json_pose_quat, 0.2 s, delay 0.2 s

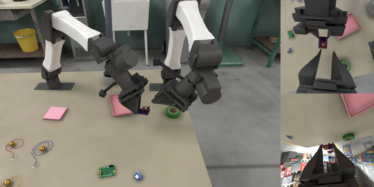R 337 152 92, 19 60 -78, -98 20 -8, 34. L 331 226 140, -7 -58 -81, -93 33 -16, 35. Camera 875 205 564, -80 -5 -60, -5 100 -2
{"right": {"position": [0.337, 0.152, 0.092], "rotation": [0.279, -0.607, 0.723, 0.179], "gripper": 0.034}, "left": {"position": [0.331, 0.226, 0.140], "rotation": [0.200, 0.530, -0.789, 0.236], "gripper": 0.035}}

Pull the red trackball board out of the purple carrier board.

{"right": {"gripper": 0.024}, "left": {"position": [0.335, 0.221, 0.140], "rotation": [0.218, 0.556, -0.765, 0.241]}}
